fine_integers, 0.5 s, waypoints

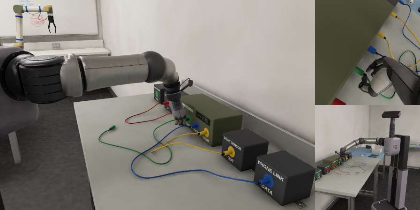R 609 -310 858, 51 12 -85, -69 -53 -49, 7, tips 15 26 90, 15 53 91, 5 37 60, -8 33 55. Base. Camera -349 -632 1292, 86 39 -33, 41 -91 -1
60938,-31034,85766,-24029,12615,-5837,672,1475,2583,9037,1508,5321,9143,497,3710,6042,-815,3349,5534,0,0,0

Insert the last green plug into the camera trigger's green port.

59937,-31179,87840,-24021,12611,-5861,755,1444,2590,9081,1453,5338,9148,470,3614,6221,-819,3343,5587,20,-14,-2
